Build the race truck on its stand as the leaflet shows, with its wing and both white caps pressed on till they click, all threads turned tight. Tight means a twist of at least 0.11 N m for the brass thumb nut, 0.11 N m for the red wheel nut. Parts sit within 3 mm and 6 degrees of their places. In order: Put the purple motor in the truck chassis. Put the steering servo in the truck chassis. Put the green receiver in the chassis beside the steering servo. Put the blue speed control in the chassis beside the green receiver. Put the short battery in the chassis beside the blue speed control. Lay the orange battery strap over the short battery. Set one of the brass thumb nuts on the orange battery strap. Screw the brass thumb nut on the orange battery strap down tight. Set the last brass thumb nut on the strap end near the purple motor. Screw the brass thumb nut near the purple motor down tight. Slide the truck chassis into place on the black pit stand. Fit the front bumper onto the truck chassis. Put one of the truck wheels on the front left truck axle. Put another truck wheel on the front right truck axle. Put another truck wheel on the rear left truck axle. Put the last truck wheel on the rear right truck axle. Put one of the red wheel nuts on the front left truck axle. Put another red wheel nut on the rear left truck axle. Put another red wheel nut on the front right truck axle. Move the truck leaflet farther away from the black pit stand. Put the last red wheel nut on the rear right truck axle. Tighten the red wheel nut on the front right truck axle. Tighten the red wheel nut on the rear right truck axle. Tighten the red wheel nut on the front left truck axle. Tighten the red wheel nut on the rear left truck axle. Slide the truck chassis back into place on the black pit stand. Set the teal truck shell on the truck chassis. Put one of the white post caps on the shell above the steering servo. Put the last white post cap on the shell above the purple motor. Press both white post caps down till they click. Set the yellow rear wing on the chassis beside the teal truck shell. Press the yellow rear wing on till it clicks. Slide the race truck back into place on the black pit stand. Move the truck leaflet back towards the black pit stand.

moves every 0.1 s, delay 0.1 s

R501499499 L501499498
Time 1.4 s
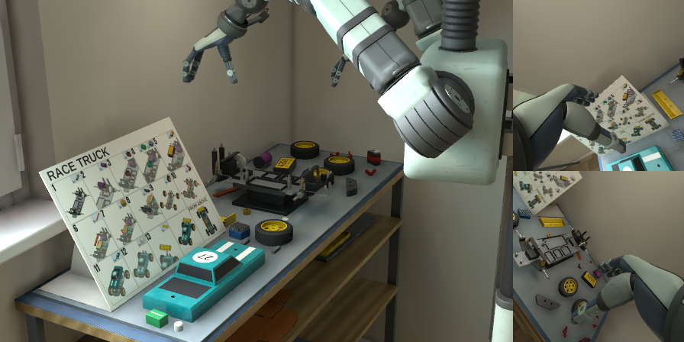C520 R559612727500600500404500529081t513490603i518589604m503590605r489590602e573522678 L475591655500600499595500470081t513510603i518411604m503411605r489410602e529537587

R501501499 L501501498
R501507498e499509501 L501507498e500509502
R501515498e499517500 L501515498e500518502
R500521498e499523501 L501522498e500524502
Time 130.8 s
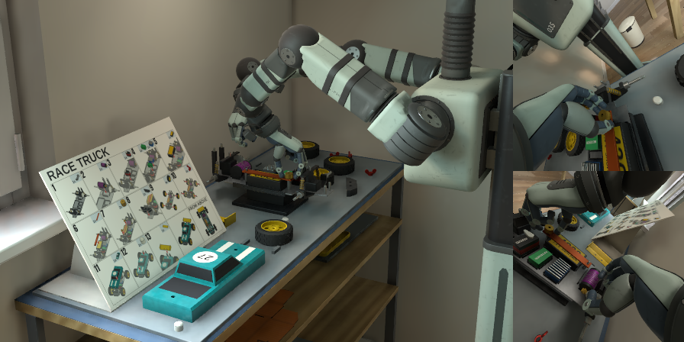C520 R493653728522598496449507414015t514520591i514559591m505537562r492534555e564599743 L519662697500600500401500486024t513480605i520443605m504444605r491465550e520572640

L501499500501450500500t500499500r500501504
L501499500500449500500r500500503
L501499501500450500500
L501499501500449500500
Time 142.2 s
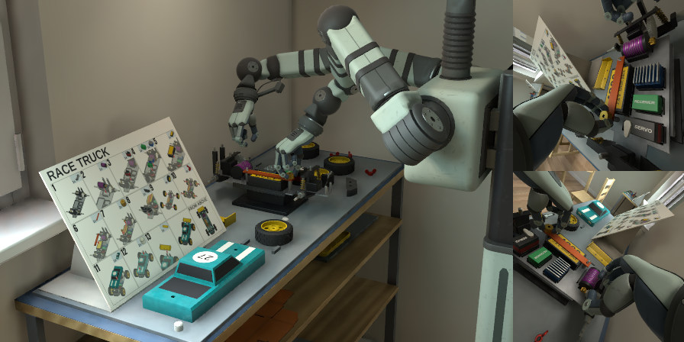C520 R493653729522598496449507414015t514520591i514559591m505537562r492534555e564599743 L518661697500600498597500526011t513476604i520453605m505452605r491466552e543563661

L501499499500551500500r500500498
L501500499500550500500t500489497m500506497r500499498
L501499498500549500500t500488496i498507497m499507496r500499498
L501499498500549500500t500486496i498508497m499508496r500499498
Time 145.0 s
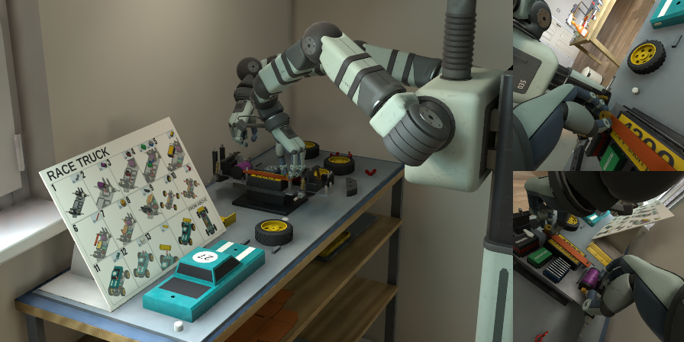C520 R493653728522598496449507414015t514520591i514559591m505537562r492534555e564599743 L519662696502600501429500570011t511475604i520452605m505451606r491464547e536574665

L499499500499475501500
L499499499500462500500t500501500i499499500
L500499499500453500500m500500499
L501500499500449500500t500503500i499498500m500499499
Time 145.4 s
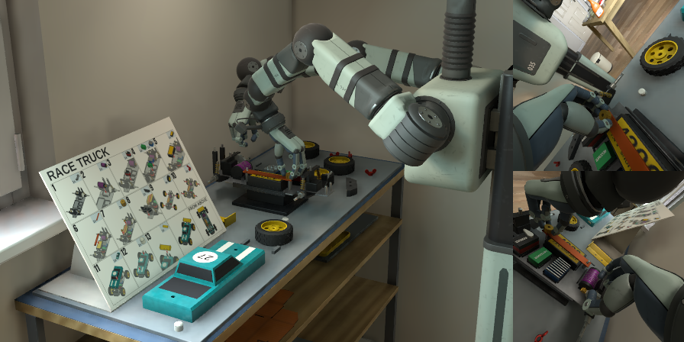C520 R493653728522598496449507414015t514520591i514559591m505537562r492534555e564599743 L519662696501600501407500538015t511476604i520450606m505448606r491464547e526574654

L501499500499448500500t501505500i500493499m500494499r500501502e474499452
L501499500500449500500t501504500i500491499m500494499r500502505
L501499500500449500500t501501500r500502506
L501499499500450500500i500498500m501499500
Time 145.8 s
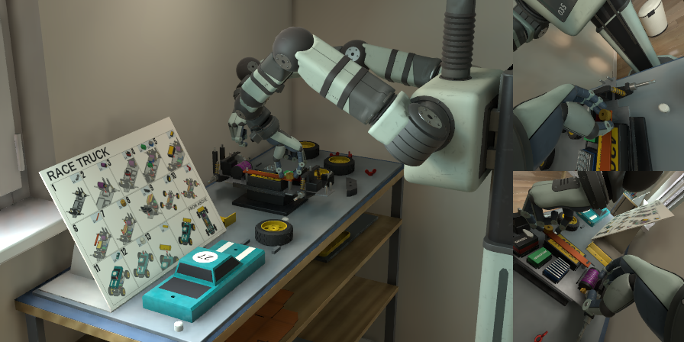C520 R493653728522598496449507414015t514520591i514559591m505537562r492534555e564599743 L519662696500600501406500465025t512480604i520442605m505442605r491466551e518572634

L501499500500450500500r500500503
L501499500500449501500t500499500i500502500m500501500r500500502
L501499501500449501500m500501500
L501499501500449500500e504494484
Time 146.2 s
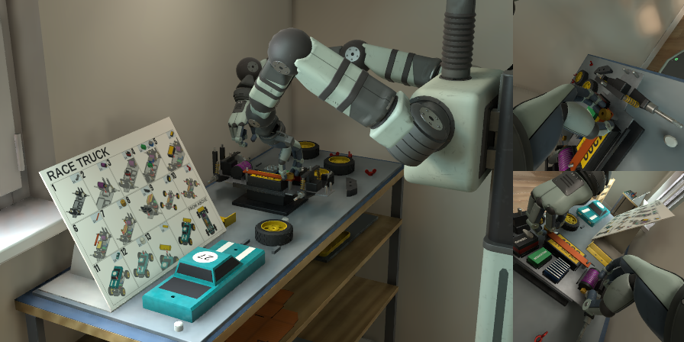C520 R493653728522598496449507414015t514520591i514559591m505537562r492534555e564599743 L519662696499600499453499412024t512479604i520442605m505442605r491466555e518569620

L501500501500450500500r500500501
L500500501500449501500
L500499501500449501500
L501499501501451501500e522481540
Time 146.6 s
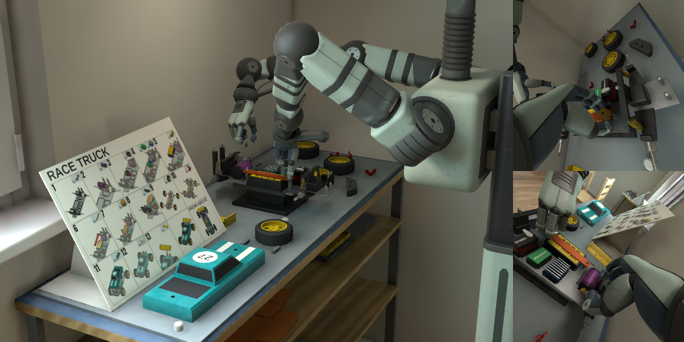C520 R493653728522598496449507414015t514520591i514559591m505537562r492534555e564599743 L518662696499600498523498403024t512479604i520443605m505443605r491466556e523563623

L501499501501452501500e521488546
L500499501501453500500
L500499501500452500500
L500499500500451500500e533500554
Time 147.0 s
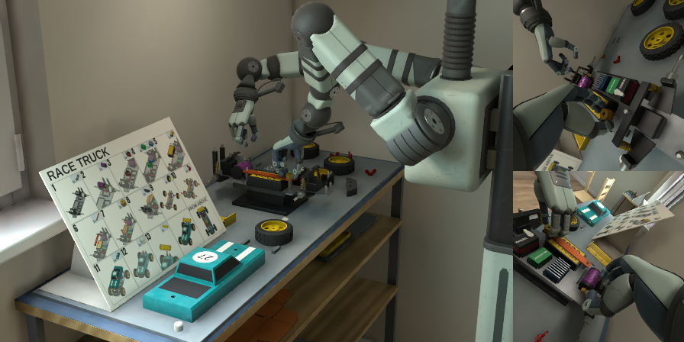C520 R493653728522598496449507414015t514520591i514559591m505537562r492534555e564599743 L518662696500600498579499439024t512479604i520443605m505443605r491466556e535558644

L501499500500449501500
L500500499501448501500
L500500499501448501500
L500499499501454500500
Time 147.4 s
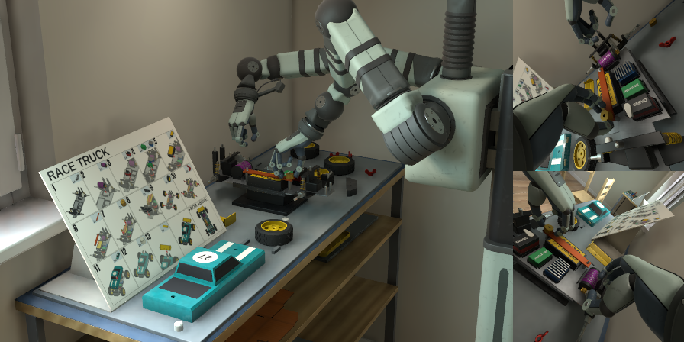C520 R493653728522598496449507414015t514520591i514559591m505537562r492534555e564599743 L518661697500600498600500497024t512479604i520443605m505443605r491466556e543560658

L501499499500463500500e499519519
L501500498500477500500
L501500498
hold
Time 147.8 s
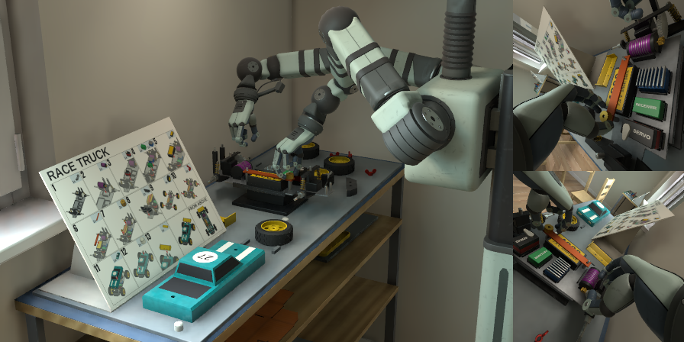C520 R493653729522598496449507414015t514520591i514559591m505537562r492534555e564599743 L518661697500600499587500550024t512479604i520443605m505443605r491466556e545567666

L501499499500500500500
hold
Li500499500
Lt500497500i500502500m500504500
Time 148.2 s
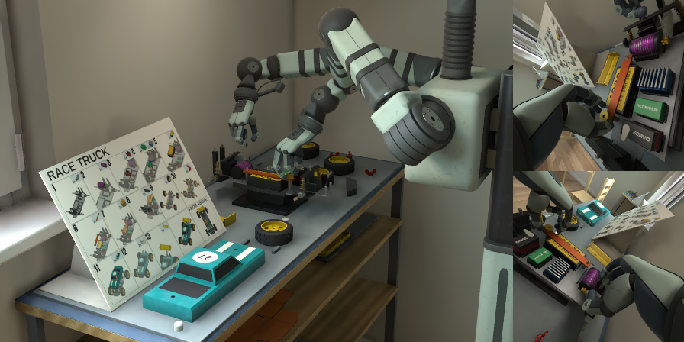C520 R493653728522598496449507414015t514520591i514559591m505537562r492534555e564599743 L518661697500600498586500550024t512479604i520443605m505443605r491466556e545567667

Lt500496500i500503500m500505500
Lt500496500m500505500
Lt500501500i500503500m500505500
Li500503500m500505500
